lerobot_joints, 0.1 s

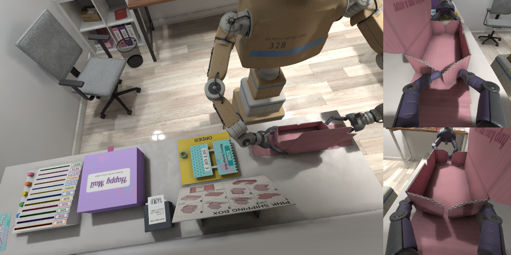R joints 65 29 -85 56 -40 42 121, 473 -95 833, 1 88 -47, 100 -1 2, 126, tips 0 -75 146, 0 72 147. L joints 61 30 -68 46 -65 39 100, 465 146 834, 2 -88 -47, -100 -2 0, 35, tips 0 32 146, 0 -20 144. Torso joints 483. Base. Camera 789 -488 1767, -45 -5 -89, 13 98 -12
{"right_j1.pos": 64.8, "right_j2.pos": 28.7, "right_j3.pos": -85.1, "right_j4.pos": 55.7, "right_j5.pos": -40.4, "right_j6.pos": 41.7, "right_j7.pos": 121.1, "right_grip.pos": 100, "right_thumb_x.pos": 0.0, "right_thumb_y.pos": -75.0, "right_thumb_z.pos": 145.7, "right_index_x.pos": 0.0, "right_index_y.pos": 72.5, "right_index_z.pos": 146.9, "left_j1.pos": 60.7, "left_j2.pos": 29.7, "left_j3.pos": -67.6, "left_j4.pos": 46.0, "left_j5.pos": -64.5, "left_j6.pos": 38.6, "left_j7.pos": 100.5, "left_grip.pos": 28, "left_thumb_x.pos": 0.0, "left_thumb_y.pos": 31.5, "left_thumb_z.pos": 145.5, "left_index_x.pos": 0.0, "left_index_y.pos": -19.8, "left_index_z.pos": 144.0, "t1.pos": 482.9, "forward.pos": 0.0, "left.pos": 0.0, "turn_left.pos": 0.0}

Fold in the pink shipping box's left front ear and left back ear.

{"right_j1.pos": 65.2, "right_j2.pos": 27.5, "right_j3.pos": -86.7, "right_j4.pos": 53.7, "right_j5.pos": -41.0, "right_j6.pos": 43.5, "right_j7.pos": 120.4, "right_grip.pos": 92, "right_thumb_x.pos": 0.0, "right_thumb_y.pos": -61.2, "right_thumb_z.pos": 150.2, "right_index_x.pos": 0.0, "right_index_y.pos": 44.2, "right_index_z.pos": 153.2, "left_j1.pos": 60.4, "left_j2.pos": 29.1, "left_j3.pos": -66.9, "left_j4.pos": 46.5, "left_j5.pos": -64.1, "left_j6.pos": 37.6, "left_j7.pos": 101.2, "left_grip.pos": 38, "left_thumb_x.pos": 0.0, "left_thumb_y.pos": 33.0, "left_thumb_z.pos": 145.4, "left_index_x.pos": 0.0, "left_index_y.pos": -31.2, "left_index_z.pos": 146.1, "t1.pos": 482.7, "forward.pos": 0.0, "left.pos": 0.1, "turn_left.pos": 0.0}
